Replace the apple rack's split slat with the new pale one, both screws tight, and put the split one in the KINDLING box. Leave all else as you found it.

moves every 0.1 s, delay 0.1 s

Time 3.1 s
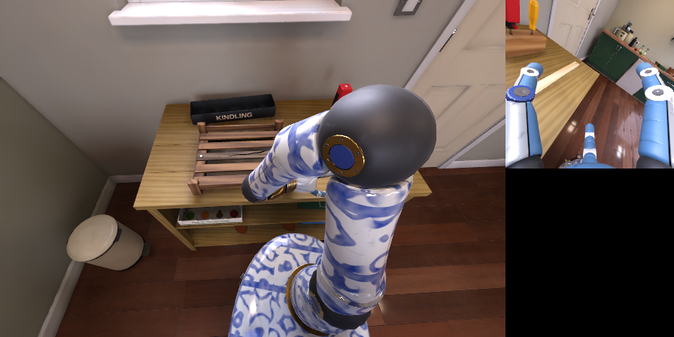C554 R556619331592520534534503406142t500418647i571541647m429541647e525535283

hold
R500498500
R500493500e500493500
R500487500e499486501
R500482500e500481501
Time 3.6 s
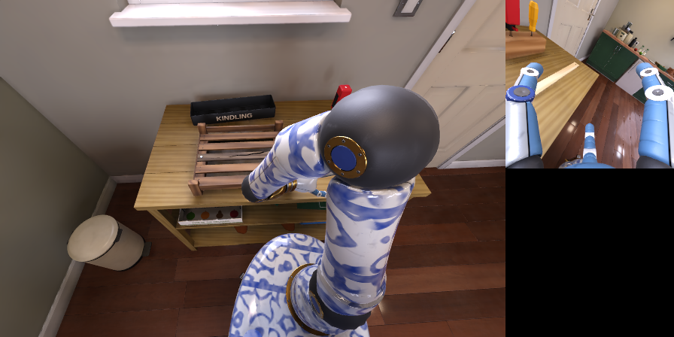C554 R556618331592520534534503406142t500418647i571541647m429541647e526535283

R500477500e502479497
R500475500e502478495
R500478500e501479498
R500480500e500480500
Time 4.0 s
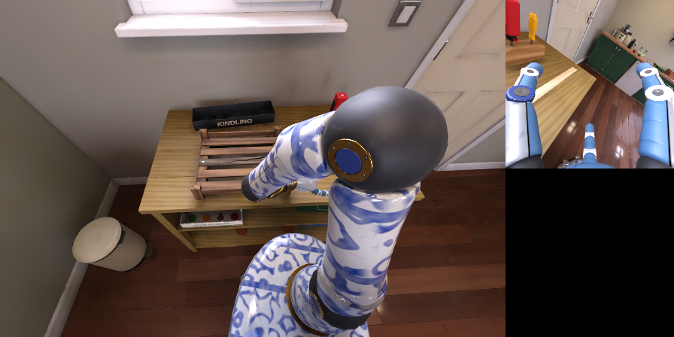C554 R556617331592520534534503406142t500418647i571541647m429541647e526534282

R500480500e500480500
R500480500e500480500
R500480500e500480500
R500480500e500480500
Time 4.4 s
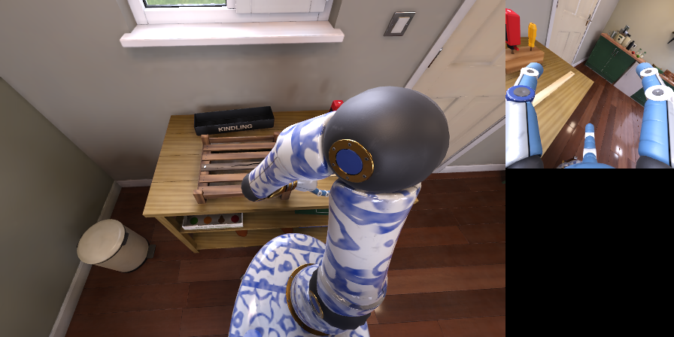C554 R556617331592520534534503406142t500418647i571541647m429541647e526534281

R500481500e499481501
R501481500e500481501
R500481500e500481501
R500480500e500480500
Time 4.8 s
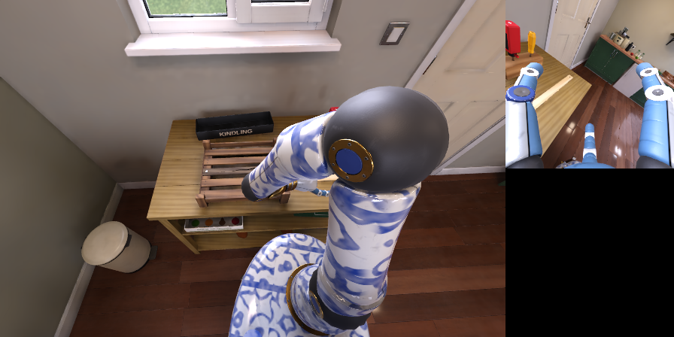C555 R556617331592520534534503406142t500418647i571541647m429541647e526535281

R500481500e499481501
R500485500e498482505
R500492500e497488507
hold
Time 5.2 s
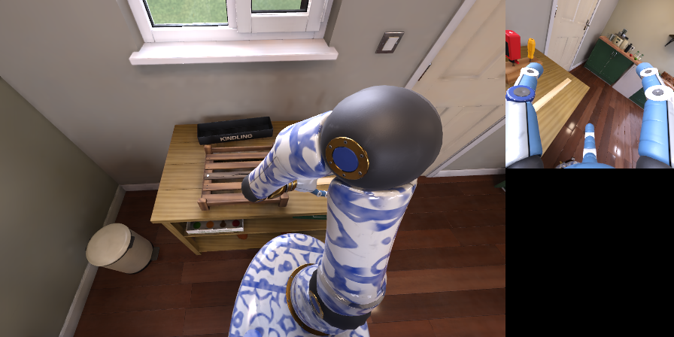C554 R556619331592520534534503406142t500418647i571541647m429541647e525535283

R500499500
hold
hold
hold
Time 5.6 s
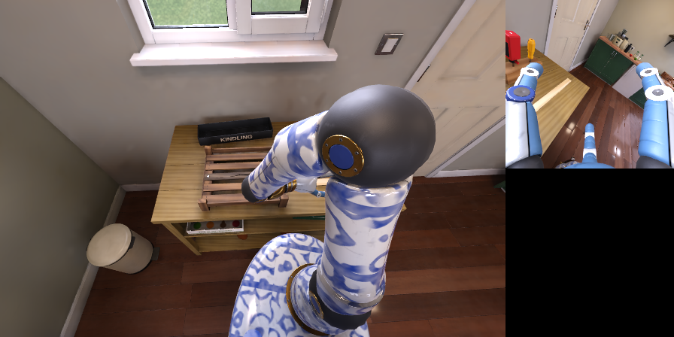C554 R556619331592520534534503406142t500418647i571541647m429541647e525535283

B502499500
B509493500
B520486500
B526482500
B526483500
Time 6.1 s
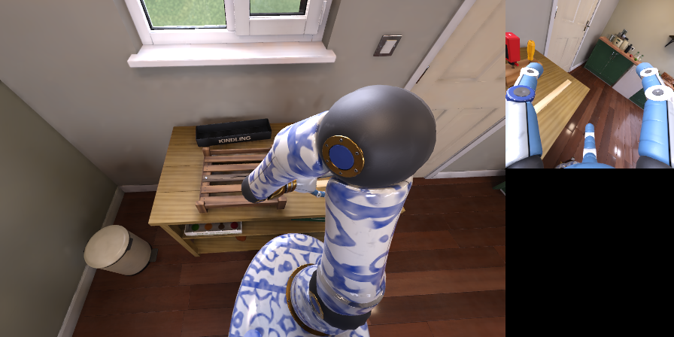C554 R556619331592520534534503406142t500418647i571541647m429541647e527535285

B519487500
hold
hold
hold
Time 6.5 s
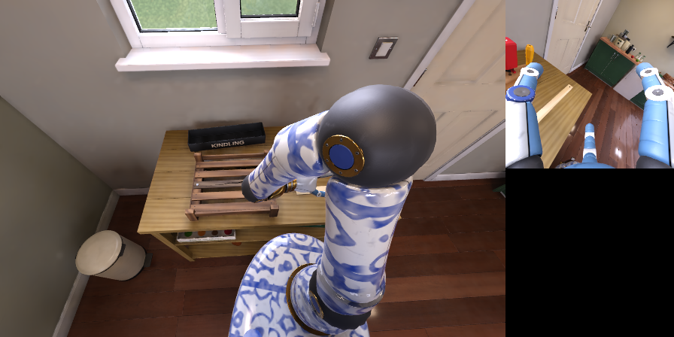C555 R556619331592520534534503406142t500418647i571541647m429541647e525535283

hold
hold
hold
hold
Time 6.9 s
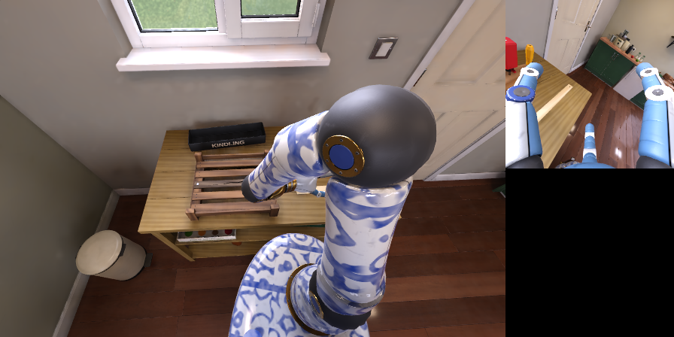C554 R556619331592520534534503406142t500418647i571541647m429541647e525535283

R501501500500501501500
R504505499502503504500
R508512496506507508500
R513520494510512513500
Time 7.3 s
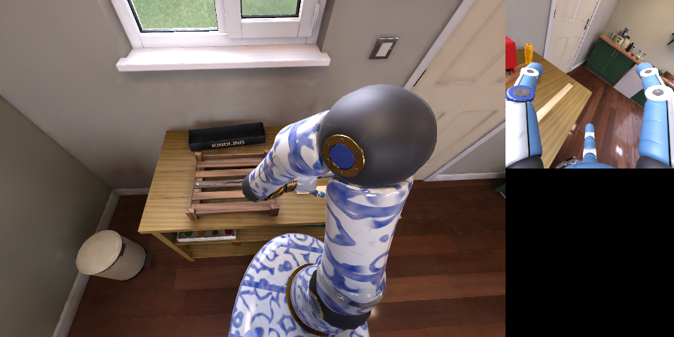C554 R557621331592523532531507405142t500418647i571541647m429541647e526535284

R516528492514517518500
R517534488518523522500
R517539486523530526500
R515543487528537527500
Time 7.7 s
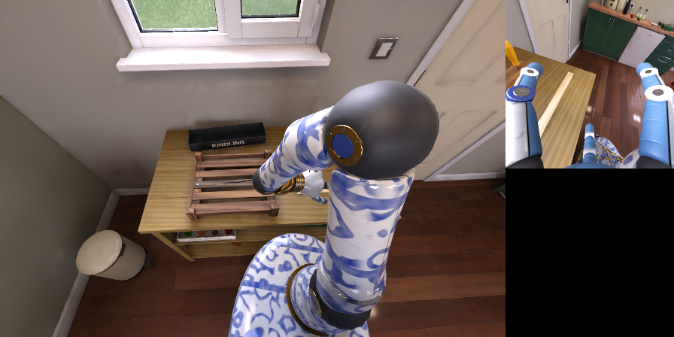C554 R564632327590540515503530405142t500418647i571541647m429541647e528535286

R511545489533544527500e520502508
R507544493537550527500e524501506
R505541499540557525500e524501504
R506536509542563523500e524502503
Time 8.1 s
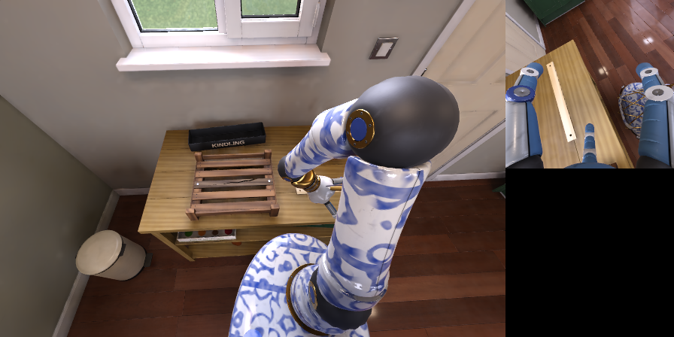C555 R568656321563577489425556464142t500418647i571541647m429541647e539537291

R509530520542567522500e526502501
R516521530543570521500e527502499
R525513541543570520500e527503499
R531505551543563520500e527505500
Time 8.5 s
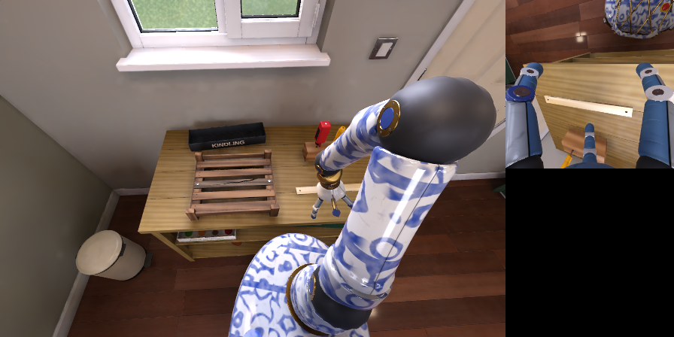C554 R571668330529596498428524565142t500418647i571541647m429541647e547537292

R531497557541548519500
R523490558537530516500
R511487557533515512500e517509508
R499486554529503509500e512510512
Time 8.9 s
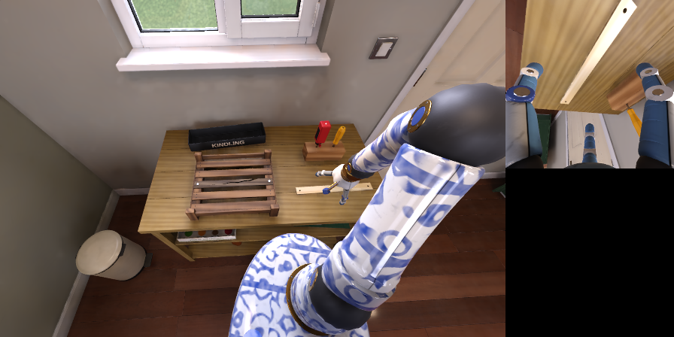C554 R583667355514591540496460592142t500418647i571541647m429541647e559540293

R488485548524495506500e511510512
R484485540520492504500
R483487530517493503500
R485490521512494502500
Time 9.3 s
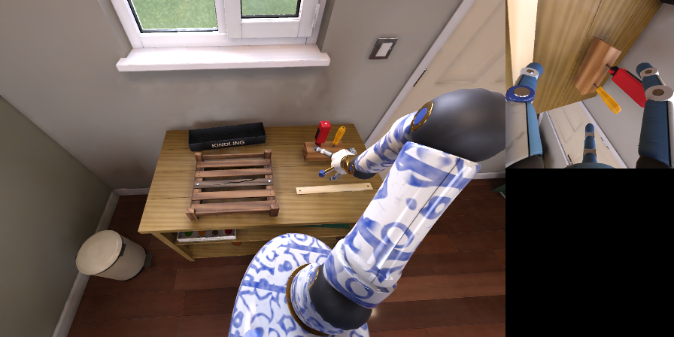C554 R580660379504569572502427569142t500418647i571541647m429541647e565545299

R490494513507495501500
R495498505504497500500
hold
hold
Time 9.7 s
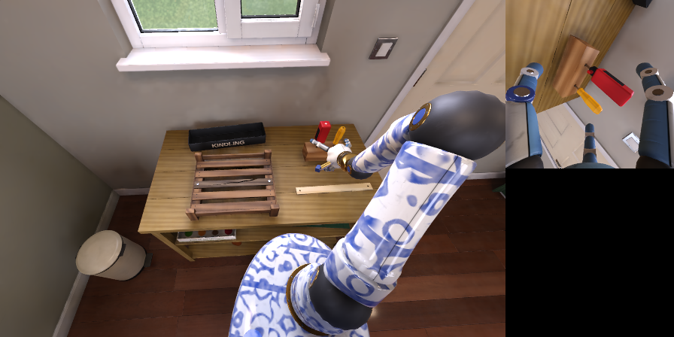C554 R576657384499561579499421561142t500418647i571541647m429541647e565547300

hold
R500502504499500500500t500501500i499500500m501500500
R500505508497499500500t500507500i494497500m506497500
R500507510497499500500t500512500i490494500m510494500
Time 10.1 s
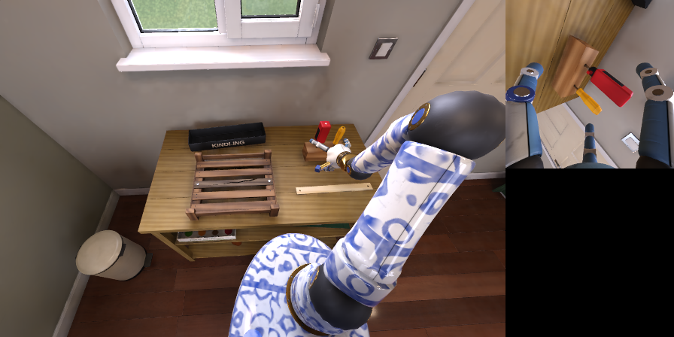C554 R576658385499562579499421562142t500418647i571541647m429541647e566547300

R501507510497499500500t500511500i491494500m510494500
R501506511497499500500t500509500i491495500m509495500
R501506511497500500500t500506500i491495500m509495500
R501507510497500500500t500505500i491495500m509494500
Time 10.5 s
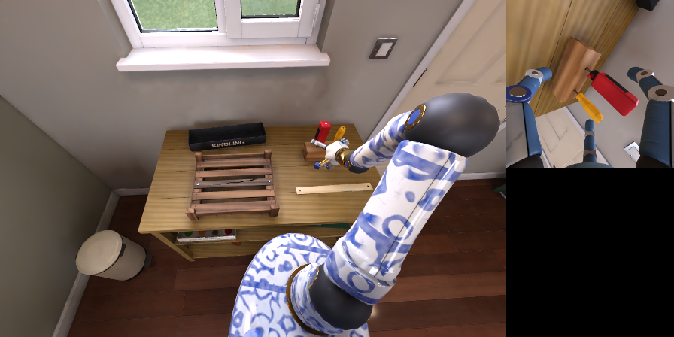C554 R577661389498565576498424565121t500432647i559534647m441534647e567550303

R500507510498499500500t500505500i491495500m509495500
R500507511498499500500t500506500i491495500m509495500
R501507511497499500500t500507500i491494500m510495500
R501507510497499500500t500508500i490494500m510494500
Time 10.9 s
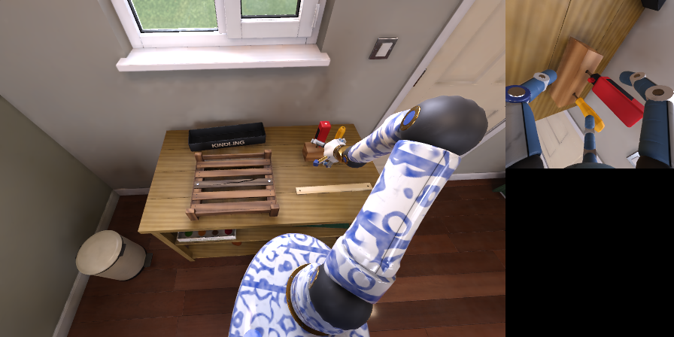C554 R577664394497568573498427568100t500438647i549528647m452528647e569553306

R501506511496499500500t500508500i490494500m510494500
R500505514495499500500t500508500i496498500m504497500
R499504518494500499500t500508500i496498500m504498500
R499503520493500499500t500509500
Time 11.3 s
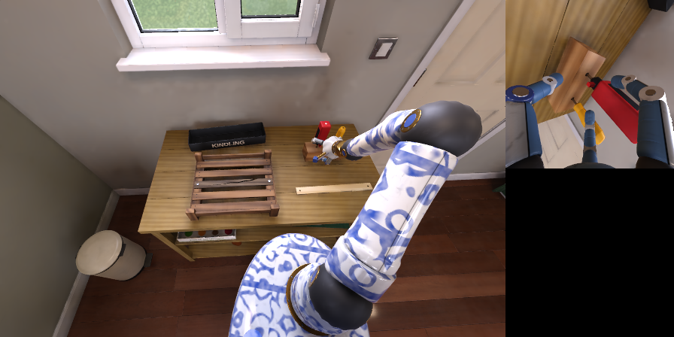C554 R577668400496574567496433574076t500450647i538522647m462522647e573558309

R499501521493500500500t500503500i493496499m507496499
R501499517496500500500t500514497i479488494m520488494
R500499513t500503500i500500499m499500500
R499499507t500501500i506503501
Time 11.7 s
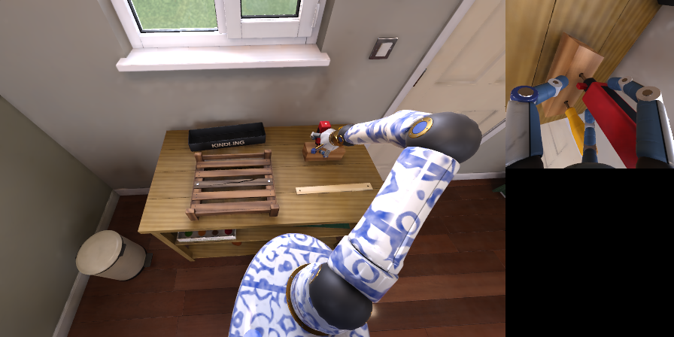C555 R577669408496579561496439579059t500457647i530517646m470517646e580564310

R499500502i510507502m490507502
Ri505503501m495504500
Ri501501500m499501500
hold
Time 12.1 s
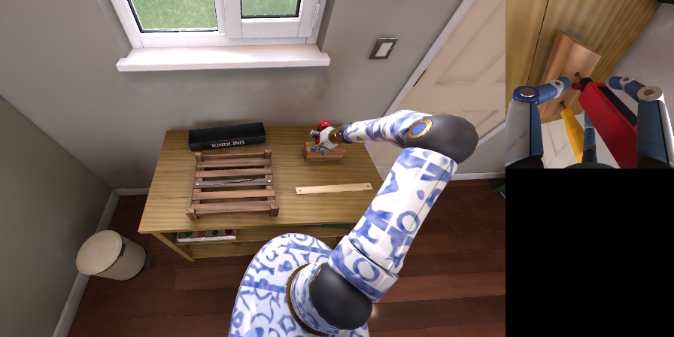C554 R577668410496579561496439579067t500459647i536521647m463521647e580565311

Rt500503500i497499500m502499500
Rt500505500i496498500m504498500
Rt500505500i496498500m504498500
Rt500505500i496497500m504497500
Rt500505500i496497500m504497500
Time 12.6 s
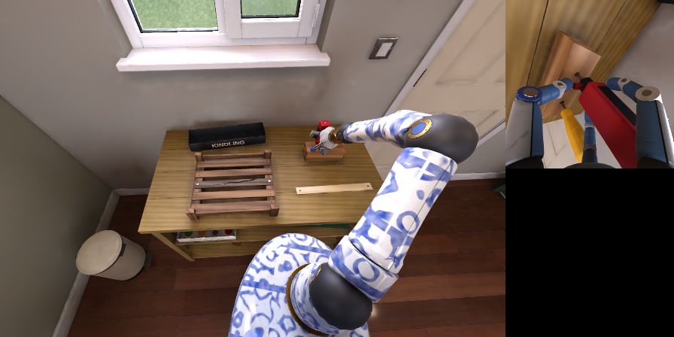C554 R577668410496579561496439579059t500463647i533519647m467519647e580565311

Rt500505500i496497500m505497500
Rt500502500i496498500m505498500
Rt500499500i496498500m505498500
Ri496498500m502499500
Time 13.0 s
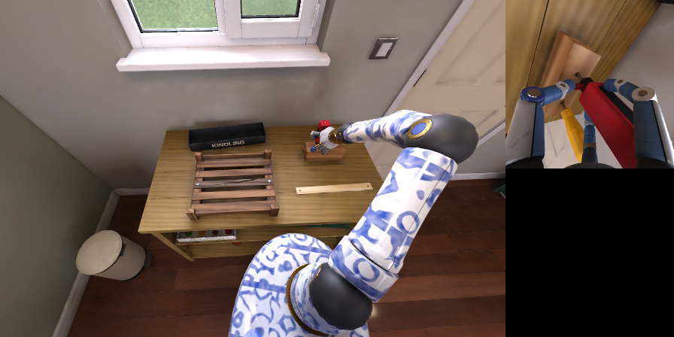C554 R577668410496579561496439579050t500466647i528516647m472516647e580565311

Rt500502499i499500499
Rt500510497i490495496m511494496
Rt500518494i481489491m520489491
Rt500521493i475486488m526486487
Rt500516494i475488488
Ri476491490m524490489
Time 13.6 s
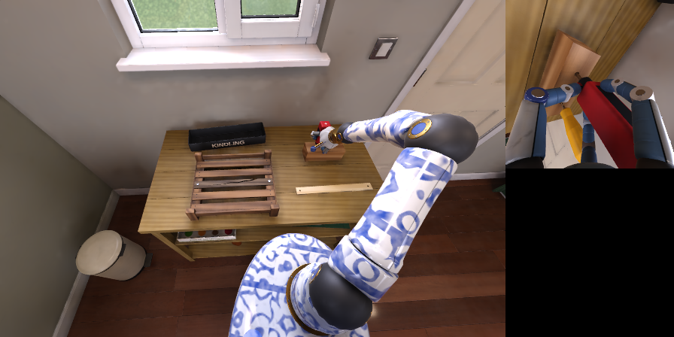C554 R577668410496579561496439579035t500479643i526510645m474511645e580565311

Rt500507497
hold
Rt500505498i482493493m519493493
Rt500502499i494498498m507498498
R500500500500499500500t500499500i501500500m499500500
Rt500499500i501501500m499501500
Rt500498500i501501500m499501500
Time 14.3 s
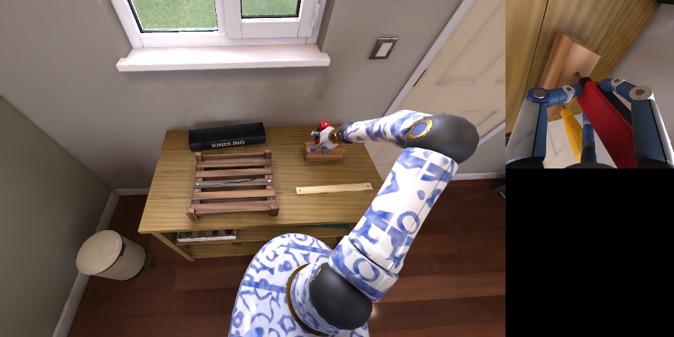C554 R576668410496579561495439579038t500478643i527511645m472512646e581565310

Rt500497500i501501500m499501500
R500500501499501500500t500492501i504503500m496503500
R500499501497501500500t500485502i509508500m490509500
R500497502495500499500t500485503i508508501m492508501
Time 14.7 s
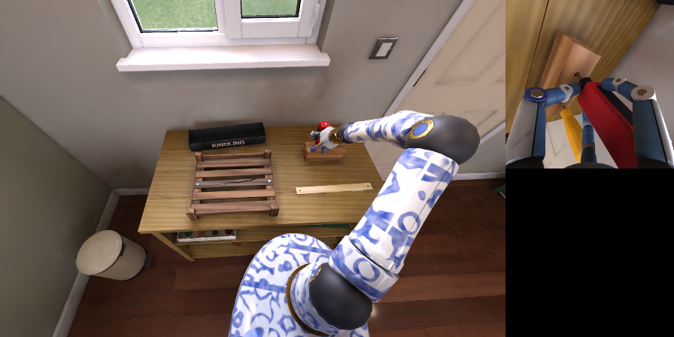C554 R576668410496580560496440580046t500473644i530513646m469514646e581566310

R501495502491500499500t500488503
R500493503487501499500i502503501
R501491505482501499500i501502500m500501500
R500492506479500499500
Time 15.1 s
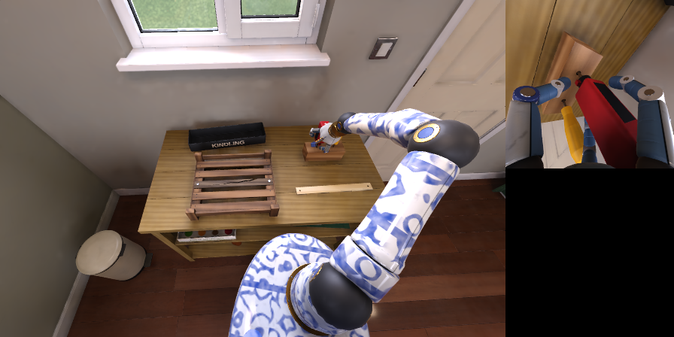C554 R577666411498589546495454588068t500458647i537520647m463521647e584571313

R500497505477500499500t500499500
R499503505477500499500
R499505504481500499500
R500506503485500498500
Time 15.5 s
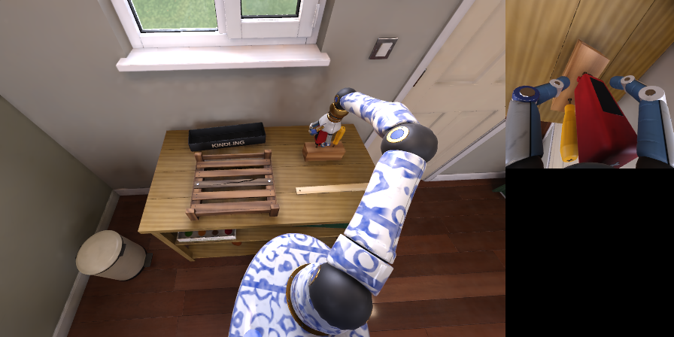C555 R576665412498599515495485599069t500458647i537521646m463521647e576585325

R501504502489500498500
R500503501493500499500
hold
R500500500499500499500
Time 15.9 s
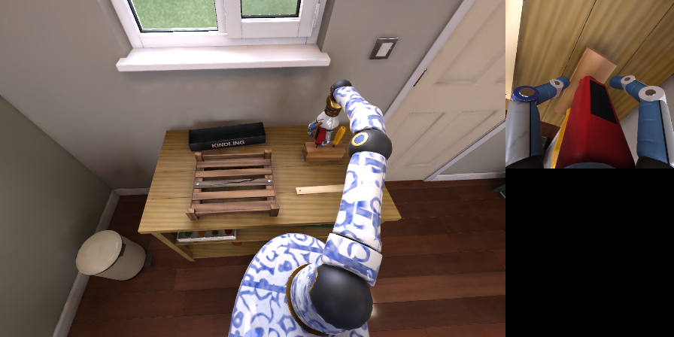C555 R576667412499600500494500600069t500457647i537521646m463521647e569595332

hold
hold
hold
Rt500503500i498499500m503499500
Rt500505500i496498500m504498500
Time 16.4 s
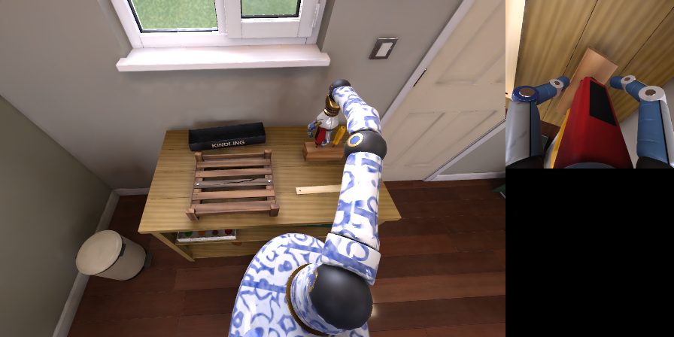C554 R576667412500600500494500600069t500457647i537521646m463521647e568596332

Rt500506500m504498500
Rt500506500i496498500m504497500
Rt500506500i496498500m504497500
Rt500506500i496498500m505497500
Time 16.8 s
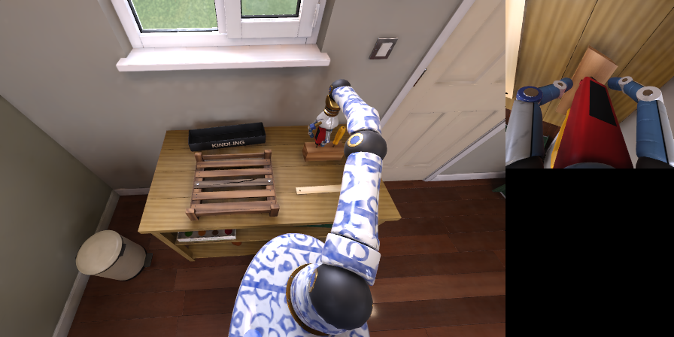C554 R576667412500600500494500600058t500464647i533519646m468519647e568595332

Rt500506500i496498500m505498500
Rt500506500i496498500m505498500
Rt500506500i496498500m505498500
Rt500506500i499499500m504497500
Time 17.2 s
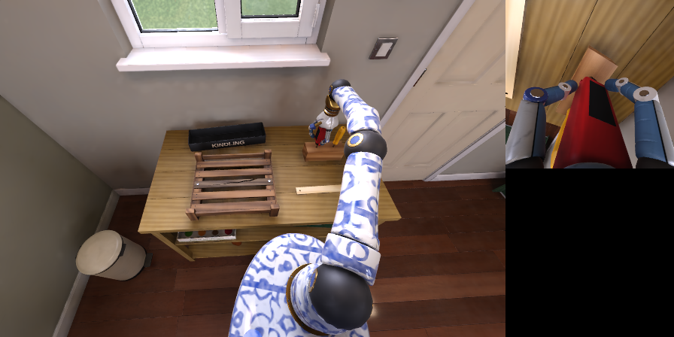C555 R576667412500600500494500600046t500472647i529517647m473516647e568595332

Rt500502499m502499499
Rt500513494i483490493m517490492
Rt500525487i467481482m532482481
Rt500533481i459477472m540477471
